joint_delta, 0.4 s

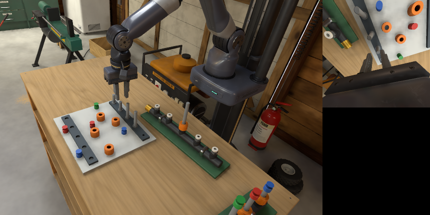R joints 4 50 71 1 60 91, 589 -36 91, -1 1 -100, 100 -9 -2, 26. Torso joints 520. Base. Camera 928 588 577, -53 -60 -60, -79 60 10

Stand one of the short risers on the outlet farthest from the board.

R502509496494493504500 B500500500
